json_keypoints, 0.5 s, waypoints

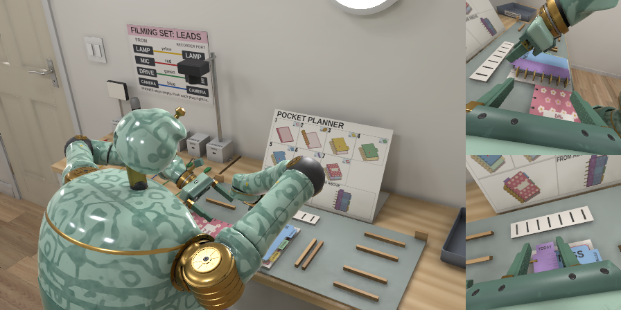R 588 47 868, 64 13 -76, 21 -98 0, 49. L 467 152 890, 19 -86 -48, -98 -21 0, 110. Base. Camera -329 -786 1739, 60 64 -48, 71 -71 -7
{"right": {"points": [510.5, 31.4, 958.2, 580.4, 81.0, 867.4, 594.6, 13.7, 867.7]}, "left": {"points": [444.5, 254.9, 947.0, 403.7, 138.0, 889.8, 530.5, 165.8, 889.9]}, "base": [0.0, 0.0, 0.000]}

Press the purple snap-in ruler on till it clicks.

{"right": {"points": [512.7, -44.7, 995.2, 554.4, 38.6, 901.6, 605.5, -59.2, 902.3]}, "left": {"points": [464.8, 170.2, 956.3, 440.3, 69.1, 881.8, 527.3, 87.3, 881.4]}}
